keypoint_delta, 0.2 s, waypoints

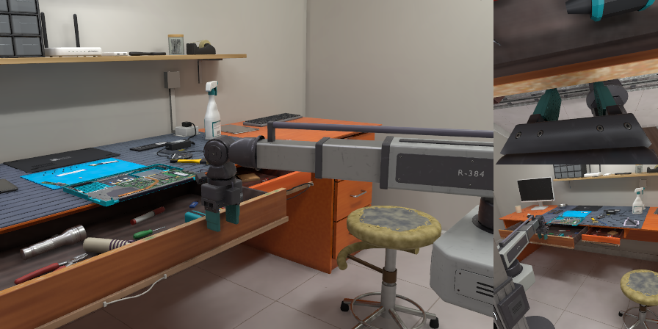R -67 408 1077, 0 100 0, 67 0 74, 56. Base. Camera 1147, 0 24 97, 100 2 0

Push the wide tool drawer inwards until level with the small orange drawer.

R492500506 B500500500
